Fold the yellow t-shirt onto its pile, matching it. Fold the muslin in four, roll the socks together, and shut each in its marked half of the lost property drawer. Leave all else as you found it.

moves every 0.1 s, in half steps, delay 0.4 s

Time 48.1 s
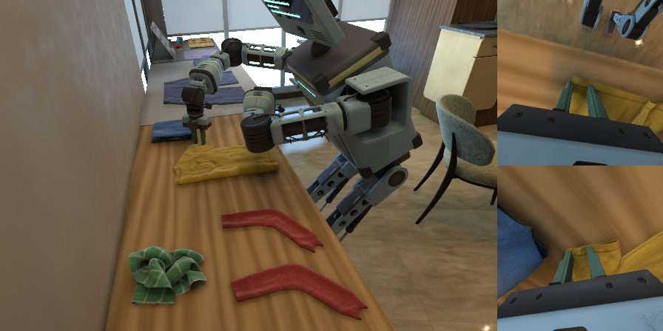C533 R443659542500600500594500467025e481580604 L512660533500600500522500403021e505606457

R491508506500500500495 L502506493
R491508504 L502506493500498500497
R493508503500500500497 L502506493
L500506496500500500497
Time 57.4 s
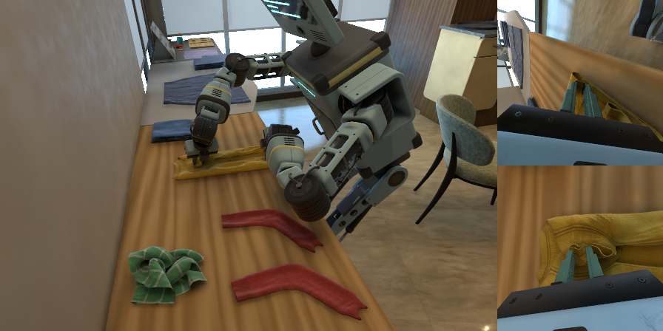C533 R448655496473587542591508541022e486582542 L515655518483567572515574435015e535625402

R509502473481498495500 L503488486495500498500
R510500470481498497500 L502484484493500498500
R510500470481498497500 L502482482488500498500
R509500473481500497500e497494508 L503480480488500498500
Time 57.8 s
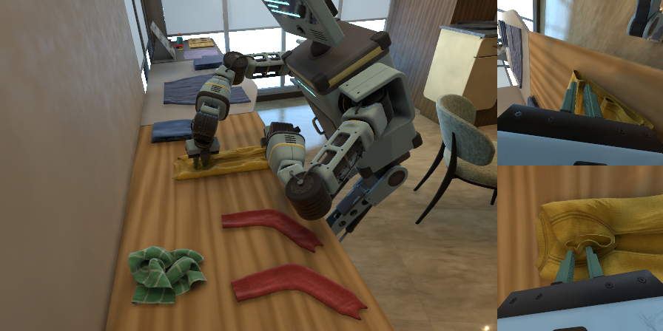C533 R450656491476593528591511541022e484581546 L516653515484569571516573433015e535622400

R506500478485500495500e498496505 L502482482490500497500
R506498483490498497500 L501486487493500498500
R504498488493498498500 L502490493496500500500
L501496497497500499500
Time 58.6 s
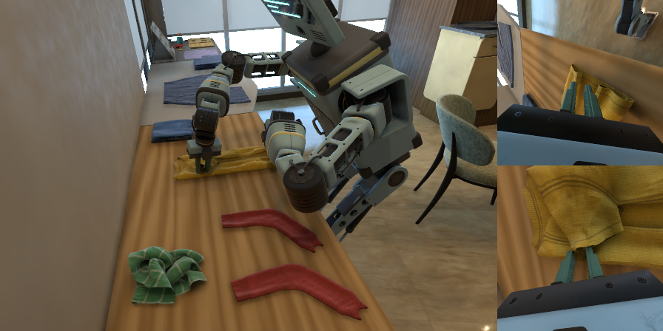C533 R453656482480598509590515540022e483581549 L517647509485576563517564426015e532614399

R500492500497502499500 L498486484497490493500
R498486501497502497500 L493478472495486487500
R497482503497502497500 L486474465493482483500
R497480503495504498500 L479476459493478483500
R499480503494504496500 L476478456493478483500
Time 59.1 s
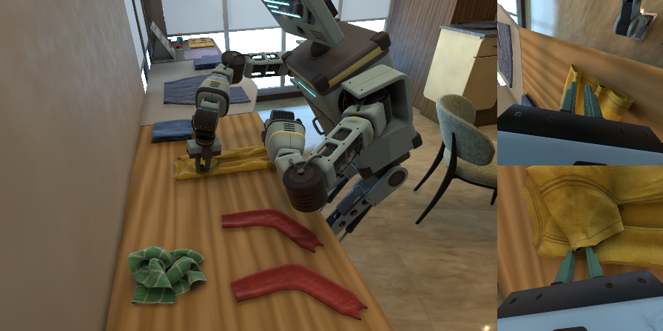C533 R453655482480598509591515539030e483581549 L516646508486577562520564425015e532612398

R497482503496502495500 L474480455493478481500e514466480
R496482506496502495500 L470484456493478481500e511468483
R495486509494504496500 L468490461493478483500
R494490511494504496500 L468494467495476487500
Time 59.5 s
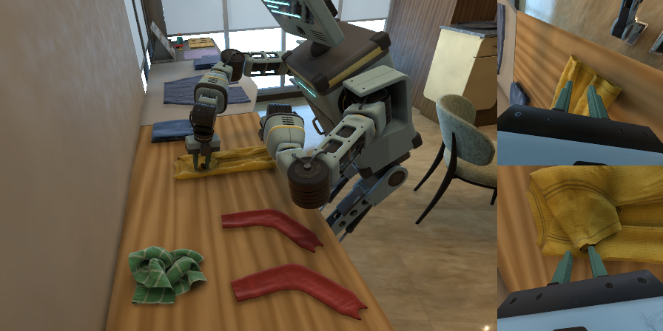C533 R453651482483598506592514537030e482579552 L513641500486582556538557427030e535606394

R492488518494504496500 L463494465495476487500
R492488523494502496500 L456496464495476487500
R487488527491502495500 L448496460495476487500
R484490530491504495500 L444496462494476485500
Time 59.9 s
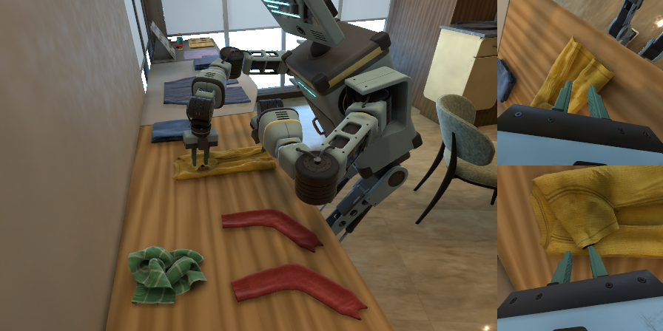C533 R452648484486599502593512534030e481578556 L507638491488586550557547432030e536601391

R483490534494504496500 L440496461492474486500
R485490534494502496500e495494541 L439498464493474488500
R485490534493502494500e496492538 L437498467495476487500e485484510
R483492534493504494500 L439498470495476487500
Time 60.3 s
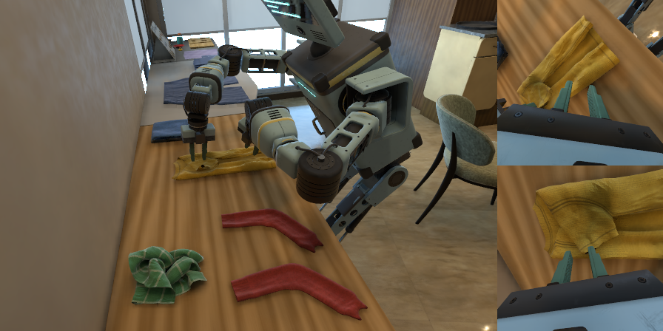C533 R450645488489599498594511532030e480578562 L498637484488588545571540441030e537600390

R482494531494504496500 L442498478493476488500
R485498527494504496500 L442500484493474488500
R483498524494504496500 L438500490495474487500
R483500524493504494500 L434504496496474489500
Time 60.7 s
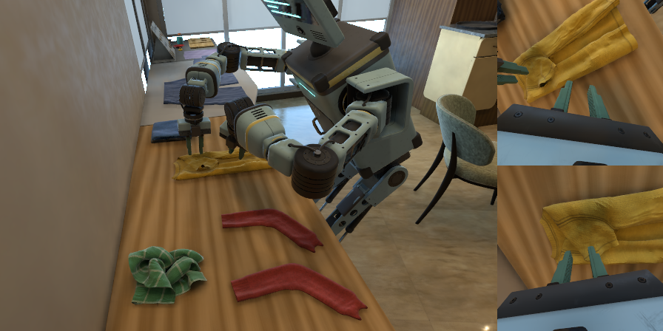C533 R446643496493599493595509529030e478577573 L483636475490592539586528456030e533596393

R482502524495504493500 L430506502494474491500
R478504526496502495500 L425510506494474491500
R477504524496504495500 L423514507494474491500
R480504521495504493500 L428516507495474493500
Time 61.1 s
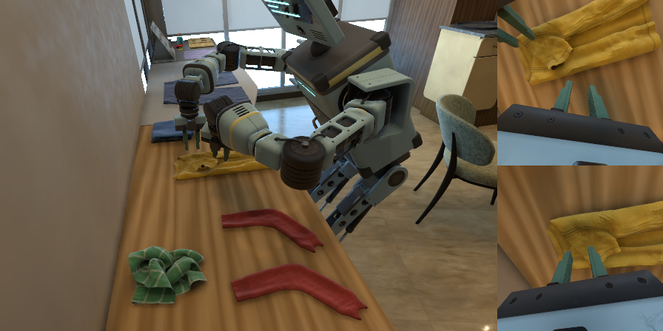C533 R443642502495599489596507526030e478578577 L472636472493594534594518471030e528595398

R481504518495504493500 L435518508497472493500
R484506515496504495500 L443520509496472491500
R485510512496504495500 L451524513494476491500
R487516510496504495500 L456530515493478494500
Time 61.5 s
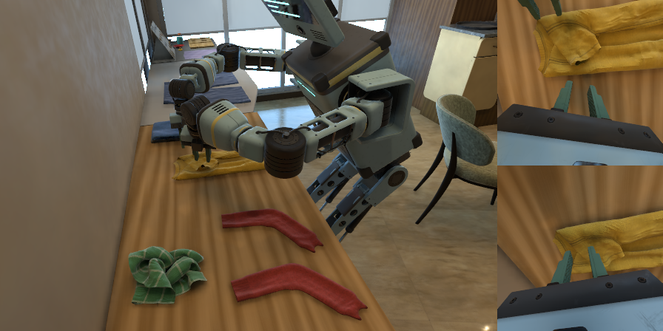C533 R438643507500599485597504523030e477581582 L454638473494596528599509491030e516594412

R490524506497504497500 L465534514494482496500
R493526503499504498500e501508497 L477534513495490498500
R496518501 L490522508497496499500
L496508501498498501500
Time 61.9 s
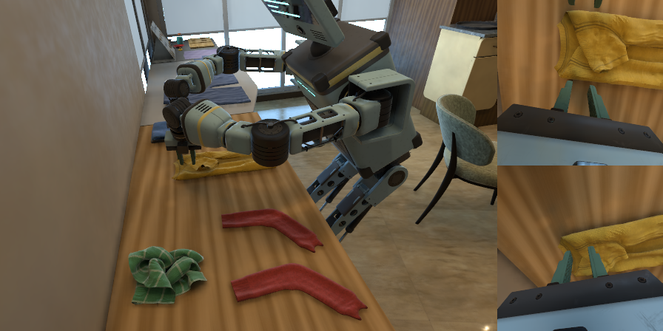C533 R435644510503598481598500521030e477583583 L443642475495597524600503509030e511594422

hold
hold
R500500500
R500502500 L500502500
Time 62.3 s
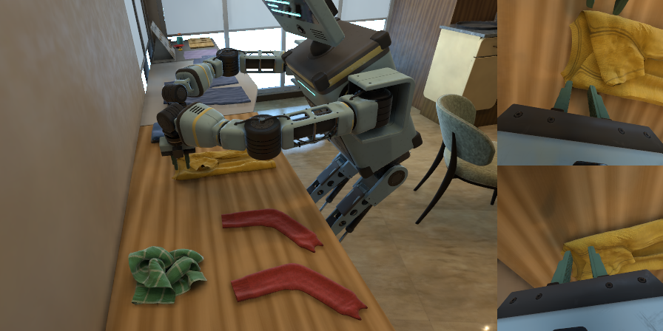C533 R433649511505598480598499518030e477585583 L437649478496598521598501517030e508596431

Re501496502 Le502494499
R500502500e502490499 Le501488504
R500502500e505486496 L500500500e504484509
Re506486493 Le505482513
Re508484493 Le505480513
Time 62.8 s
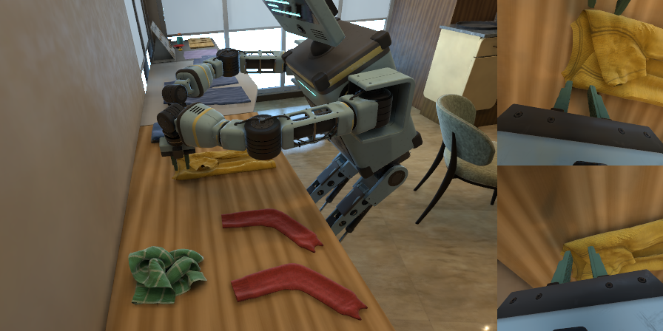C533 R433649511505598480598499518030e477585583 L437649478495598520598501518030e508595431

Re507484491 Le506480515
Re509482490 Le505478517
Re510482487 Le508480520
R501502502e512484487 Le509480522
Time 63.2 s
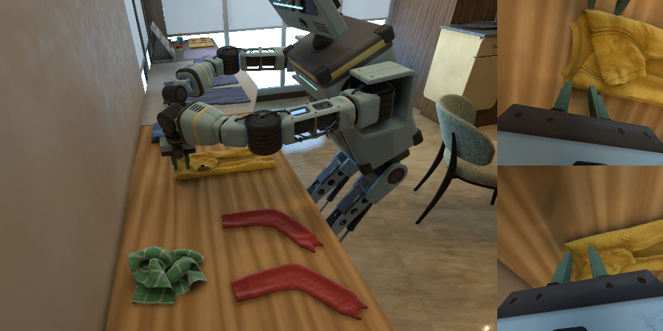C533 R433649511505598480598499518030e478582581 L437649478495598520598501518030e509591433

R500500500e511486489 L500500500e507482523
R502500499e509488490 Le505484519
R500498500e508492493 L502498499
Re505494496
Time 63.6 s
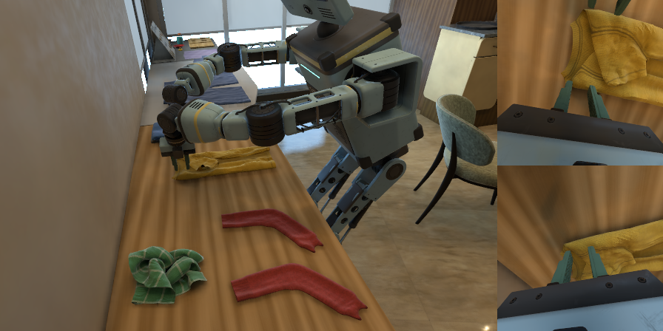C533 R433649511505598480598499518030e480579579 L437649478495598520598501518030e510588436

hold
hold
hold
hold
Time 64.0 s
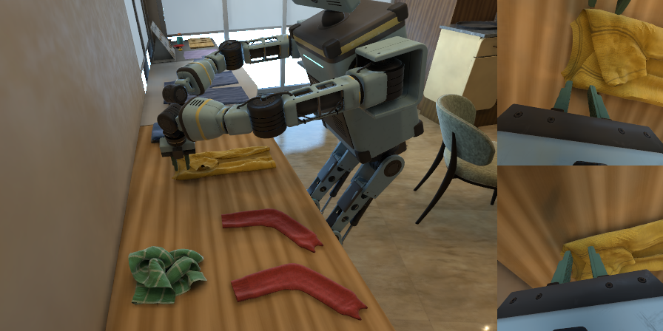C533 R433649511505598480598499518030e482576576 L437649478495598520598501518030e511584440

R500500500 L500500500
R499506498 L498506501
R500514496 L498516501
R500522494 L499524503497500499500
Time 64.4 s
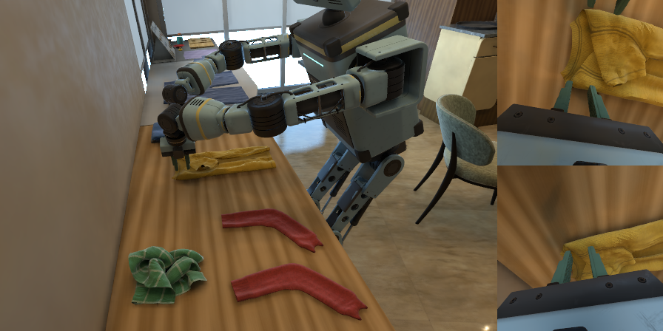C533 R433649511505598480598499518030e482576576 L437649478495598520598501518030e511584440

R500526494501500502500 L499530503
R500524494 L500528504
R498516494 L499520503
R499508496
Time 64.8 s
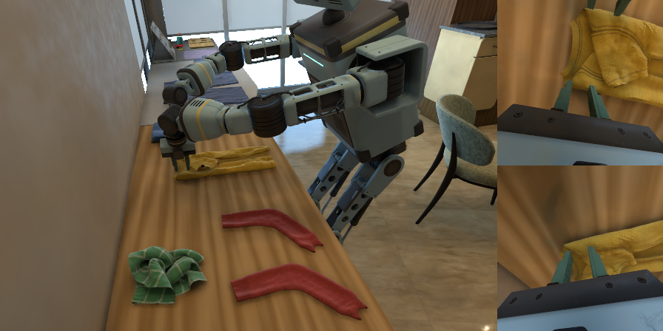C533 R433651510505598480598499518030e482578575 L437651478495598520598501518030e511585442

L500502500
R501500502 L500500500
hold
hold
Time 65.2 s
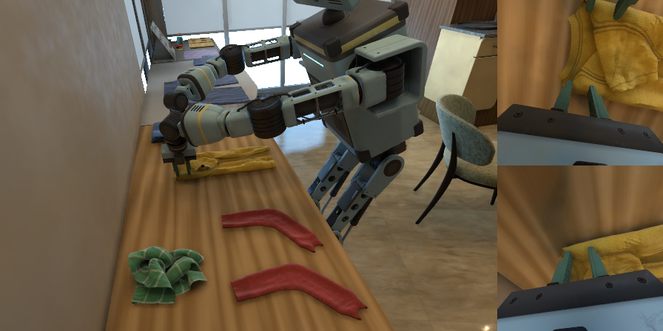C533 R433656509504598481598499518030e483581573 L437657479496598519598501518030e511588446

hold
R499502498 L500502500
R499506498 L500506500
R501508497 L501508502
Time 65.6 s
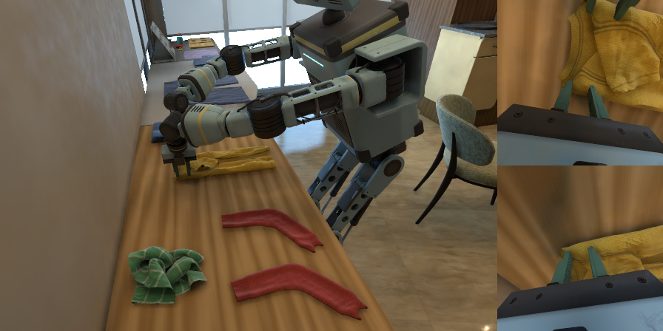C533 R433656509504598481598499518030e483581573 L437657479496598519598501518030e511588445

R499506498 L499508503
R499506498 L498508501
R500508500 L500508500
R502508499 L501506502
R501508497 L500508500
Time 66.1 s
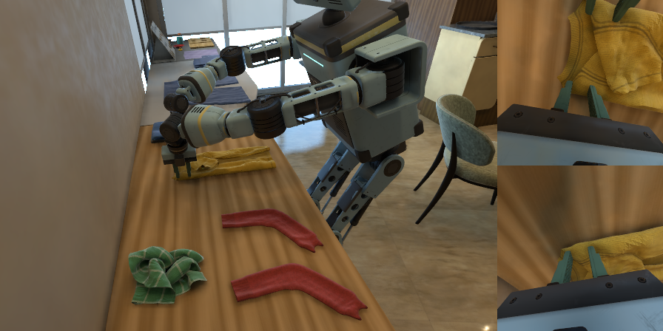C533 R433657509504598481598499518030e483581572 L437658479496598519598501518030e511588447

hold
hold
hold
hold
